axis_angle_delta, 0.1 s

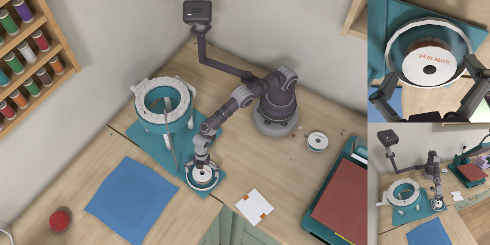R 363 -92 27, 15 7 -99, -43 90 0, 92. Camera 727 229 1176, -37 -37 -85, -60 80 -9

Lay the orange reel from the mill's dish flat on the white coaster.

position: 0.0 0.0 0.0; gripper: 6.8
